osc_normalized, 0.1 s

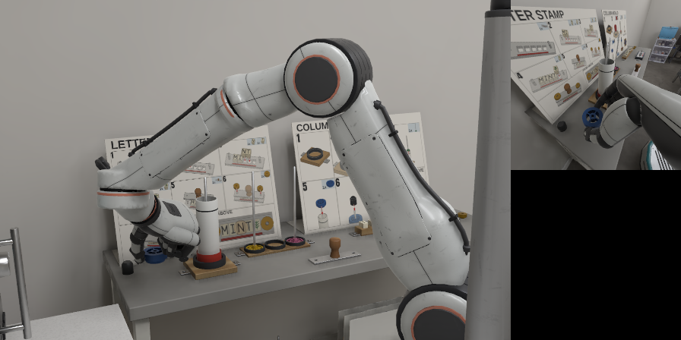R 712 16 75, 57 -8 -82, -14 -99 0, 31, tips 21 30 176, 21 102 178, 9 63 94, -14 59 84, -31 57 76. Camera -251 672 515, 69 -69 -23, -71 -70 -2

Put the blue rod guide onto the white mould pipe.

[-0.073, -0.049, 0.122, 0.000, 0.000, 0.000, 0.78, 0.000, 0.000, 0.000, 0.000, 0.000, 0.000, 0.000, 0.000, 0.000, 0.000, 0.000, 0.000, 0.000, 0.000, 0.000]
